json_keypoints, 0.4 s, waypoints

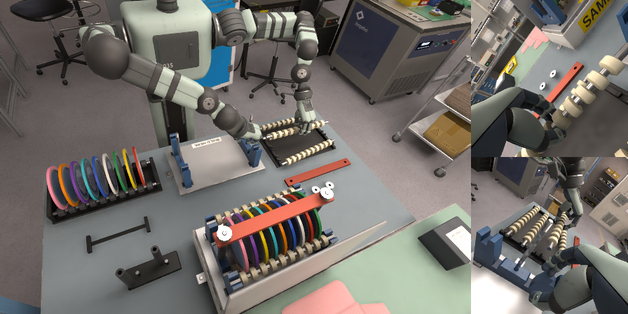R 415 139 122, -25 3 -97, 15 99 -1, 32, tips 12 17 104, 20 62 106, 5 62 105, -8 33 55. L 417 363 98, 0 0 -100, -100 0 0, 14, tips 13 -26 104, 20 -53 105, 5 -53 105, -8 -34 49. Base. Camera 900 -179 734, -54 32 -77, 41 91 9
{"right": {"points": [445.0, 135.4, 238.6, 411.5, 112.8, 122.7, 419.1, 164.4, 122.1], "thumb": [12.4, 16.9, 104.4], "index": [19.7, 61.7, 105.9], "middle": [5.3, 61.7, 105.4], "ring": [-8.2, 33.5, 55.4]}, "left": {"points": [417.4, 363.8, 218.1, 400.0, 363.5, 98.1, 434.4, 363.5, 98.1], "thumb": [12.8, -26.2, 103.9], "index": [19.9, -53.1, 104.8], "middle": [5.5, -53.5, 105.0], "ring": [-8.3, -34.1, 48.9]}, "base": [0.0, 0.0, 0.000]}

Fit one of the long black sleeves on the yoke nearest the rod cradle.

{"right": {"points": [497.9, 39.2, 274.0, 465.9, 22.4, 156.7, 483.2, 71.6, 156.5], "thumb": [12.1, 17.0, 104.5], "index": [19.0, 62.0, 105.8], "middle": [5.2, 61.8, 105.4], "ring": [-8.2, 33.5, 54.9]}, "left": {"points": [437.7, 269.0, 268.6, 427.1, 268.7, 148.7, 447.1, 268.7, 148.6], "thumb": [14.9, -45.1, 97.0], "index": [19.0, -44.3, 101.9], "middle": [5.2, -44.6, 101.2], "ring": [-8.3, -35.7, 47.3]}}
